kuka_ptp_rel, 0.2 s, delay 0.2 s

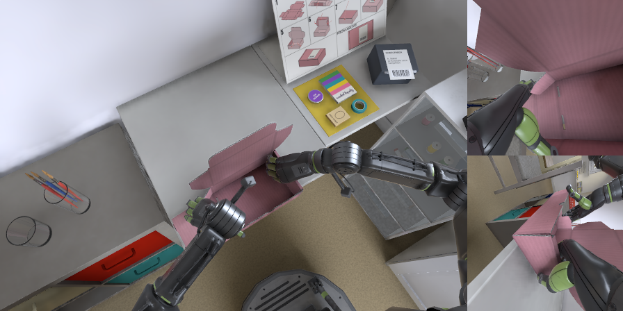R joints 43 50 -55 108 64 -45 -58, 516 -147 25, 63 -2 -78, -2 100 -4, 14, tips 15 34 124, 21 65 125, 4 61 125, -13 59 122, -27 62 109. L joints 60 26 -67 105 44 -105 91, 460 86 33, -26 -12 -96, -86 -42 28, 96, tips 15 36 107, 21 -126 109, 4 -128 110, -12 -125 110, -29 -120 90. Torso joints 388. Base. Camera 286 116 903, 34 -17 -92, -49 -87 -2

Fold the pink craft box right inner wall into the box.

R: PTP_REL {A1 -0.17, A2 0.12, A3 -0.06, A4 0.24, A5 -0.35, A6 0.57, A7 -0.72}
R: GRIP(0.0)
R: SET_thumb({thumb_x 1.3, thumb_y 11.9, thumb_z -5.0})
R: SET_index({index_x -0.8, index_y -6.1, index_z -2.4})
R: SET_middle({middle_x 0.0, middle_y -3.5, middle_z -1.9})
R: SET_ring({ring_x 1.0, ring_y -0.8, ring_z -0.5})
